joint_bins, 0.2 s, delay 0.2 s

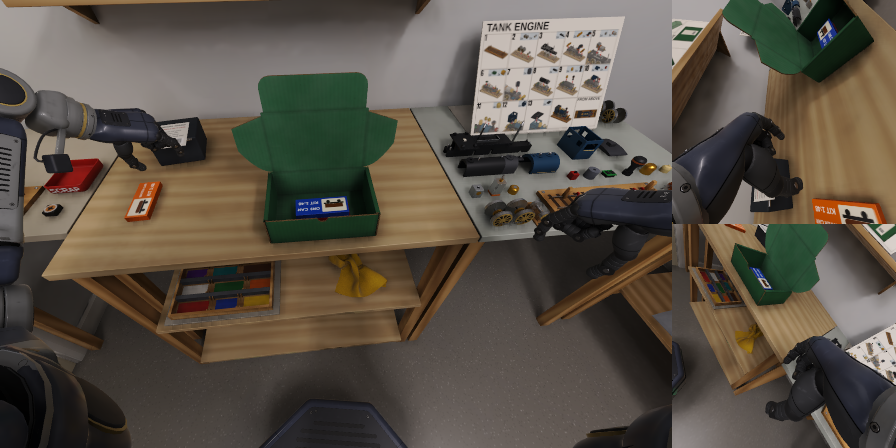R joints 84 68 -48 111 96 -101 -18, 368 -332 961, 0 1 -100, 77 64 0, 44, tips 15 6 124, 15 87 125, 6 43 74, -10 40 66, -21 39 60. L joints 61 71 -44 68 83 -86 -68, 576 413 943, 35 10 -93, -52 85 -10, 45, tips 15 -6 124, 15 -87 125, 6 -44 74, -10 -40 66, -22 -39 59. Torso joints 455. Base. Camera 110 4 1311, 64 4 -77, 6 -100 0

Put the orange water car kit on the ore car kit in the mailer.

128 128 128 128 128 128 128 117 128 128 128 128 128 128 128 128 128 128 128 128 128 128 128 130 132 132 108 133 118 87 117 128 128 128 128 128 128 128 128 128 128 128 128 128 128 128 128 128 128 128
